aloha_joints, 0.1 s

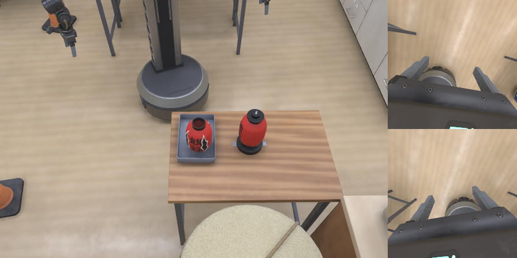R joints 79 105 -128 117 -42 -25 -11, 161 -606 818, 3 -14 -99, -97 -25 0, 92. L joints 69 96 -124 117 -37 -28 0, 183 583 799, 2 14 -99, 98 -19 0, 107. Torso joints 788. Base. Camera 1735 -453 2032, -55 20 -81, 35 94 -1
[1.201, 1.675, -2.168, 2.045, -0.652, -0.488, -0.004, 0.98, 1.373, 1.825, -2.235, 2.043, -0.730, -0.445, -0.189, 0.83, 0.788, 0.000, 0.000, 0.000]

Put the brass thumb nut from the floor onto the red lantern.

[1.201, 1.675, -2.168, 2.045, -0.651, -0.488, -0.004, 0.61, 1.372, 1.825, -2.235, 2.043, -0.729, -0.445, -0.189, 0.47, 0.788, 0.000, 0.000, 0.000]
